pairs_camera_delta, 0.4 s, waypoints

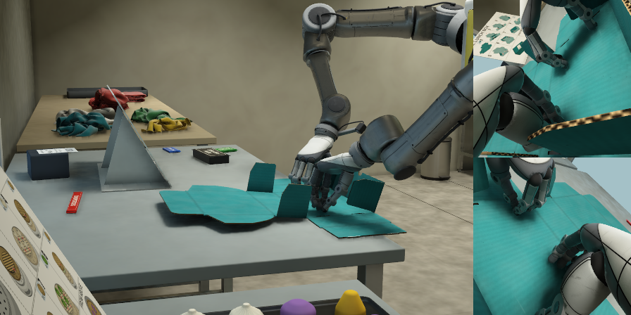R 208 88 1665, 2 99 12, -73 10 -68, 70, tips 12 8 134, 25 94 135, 6 95 135, -11 95 131. L 206 114 1514, -34 94 10, 63 30 -72, 0, tips 18 -45 133, 25 -52 134, 6 -53 133, -11 -54 130. Base. Camera 1182, 0 -98 -18

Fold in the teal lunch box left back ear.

R: position x=-1 y=+12 z=+1 rotation rx=-0.8 ry=+0.1 rz=+0.8 grip=-15 thumb thumb_x=+2 thumb_y=+13 thumb_z=+0 index index_x=+0 index_y=+0 index_z=+0 middle middle_x=-1 middle_y=-1 middle_z=+0 ring ring_x=+0 ring_y=+0 ring_z=+0 | L: position x=-2 y=-7 z=-3 rotation rx=-0.6 ry=+0.1 rz=-0.5 thumb thumb_x=+0 thumb_y=-6 thumb_z=-1 index index_x=+0 index_y=-2 index_z=+0 middle middle_x=+0 middle_y=-3 middle_z=+1 ring ring_x=+0 ring_y=-4 ring_z=+0 | base forward=+0 left=+0 turn_left=+0.0
